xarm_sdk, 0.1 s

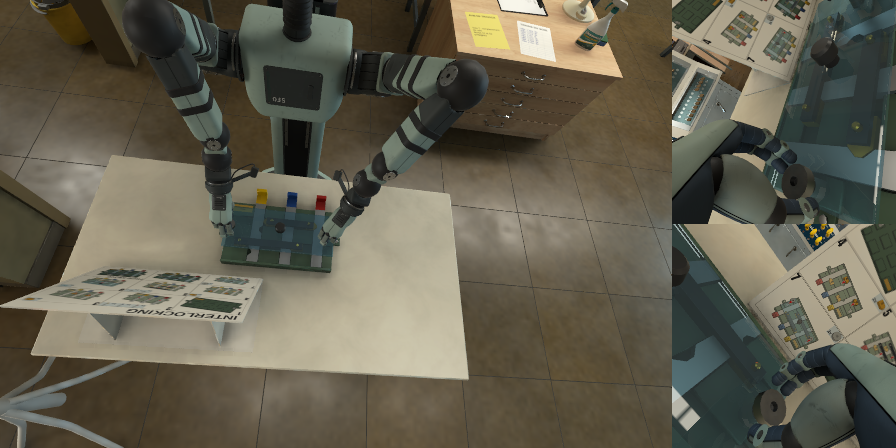R 428 -140 66, 0 0 -100, 100 6 0, 38, tips 13 14 104, 20 65 105, 6 65 105, -9 34 55. L 428 138 65, -1 0 -100, -81 59 0, 34, tips 13 -16 105, 20 -63 106, 5 -63 106, -8 -34 56. Base. Camera 786 62 923, -41 10 -91, -5 99 13
right.set_servo_cartesian([427.7, -140.4, 66.4, -179.8, 0.2, 93.7])
right.set_gripper_position(405)
right.move_thumb(12.6, 13.8, 104.3)
right.move_index(20.2, 64.6, 105.2)
right.move_middle(5.8, 64.9, 105.5)
right.move_ring(-8.6, 34.1, 55.3)
left.set_servo_cartesian([427.7, 138.5, 65.5, 179.8, -0.5, -126.2])
left.set_gripper_position(363)
left.move_thumb(12.8, -15.8, 104.7)
left.move_index(19.8, -62.7, 105.6)
left.move_middle(5.4, -62.9, 105.7)
left.move_ring(-8.3, -33.8, 55.9)
base.move(0.0, 0.0, 0.0)

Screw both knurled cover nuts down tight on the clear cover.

right.set_servo_cartesian([428.0, -140.7, 66.1, -179.8, 0.2, 93.7])
right.set_gripper_position(403)
right.move_thumb(12.4, 13.2, 104.4)
right.move_index(20.2, 64.7, 105.2)
right.move_middle(5.7, 65.7, 105.5)
right.move_ring(-8.7, 34.1, 54.9)
left.set_servo_cartesian([427.9, 137.9, 64.7, 179.8, -0.5, -106.7])
left.set_gripper_position(361)
left.move_thumb(12.7, -16.4, 104.3)
left.move_index(19.7, -62.2, 105.8)
left.move_middle(5.5, -62.8, 105.7)
left.move_ring(-8.3, -33.1, 55.4)
base.move(0.1, 0.1, 0.0)
